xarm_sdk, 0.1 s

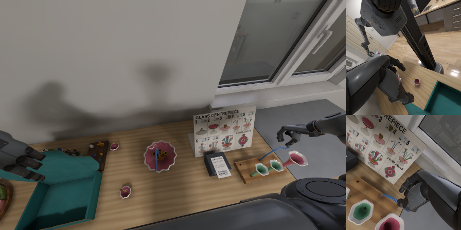R 339 -660 226, -27 2 -96, 96 5 -27, 18, tips 17 30 124, 25 64 125, 6 64 125, -13 40 66. L 321 385 416, -1 0 -100, 46 89 0, 47, tips 17 -3 124, 27 -89 125, 6 -44 75, -13 -40 66. Base. Head -10 48. Camera 128 -15 797, 66 -12 -74, -18 -98 0
right.set_servo_cartesian([339.5, -660.0, 225.7, -164.2, -2.1, 92.5])
right.set_gripper_position(158)
right.move_thumb(16.6, 29.6, 123.8)
right.move_index(25.0, 63.8, 124.7)
right.move_middle(5.6, 64.0, 124.5)
right.move_ring(-13.1, 40.3, 66.4)
left.set_servo_cartesian([320.9, 385.2, 416.1, -179.9, -0.5, 152.9])
left.set_gripper_position(416)
left.move_thumb(16.6, -3.2, 123.6)
left.move_index(27.4, -89.3, 125.0)
left.move_middle(5.6, -44.1, 74.9)
left.move_ring(-13.1, -40.1, 66.3)
base.move(0.0, 0.0, 0.0)
head.move(-10.1, 48.0)

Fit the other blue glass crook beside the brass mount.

right.set_servo_cartesian([337.7, -659.6, 218.8, -164.3, -1.9, 92.6])
right.move_thumb(16.7, 30.0, 123.6)
right.move_index(25.1, 64.5, 125.1)
right.move_middle(5.6, 63.5, 124.6)
right.move_ring(-13.2, 39.8, 65.9)
left.set_servo_cartesian([320.5, 386.0, 415.9, -179.9, -0.5, 152.9])
left.set_gripper_position(415)
left.move_thumb(16.9, -2.8, 123.6)
left.move_index(27.3, -89.8, 125.0)
left.move_middle(5.6, -44.1, 75.0)
left.move_ring(-13.4, -40.1, 65.6)
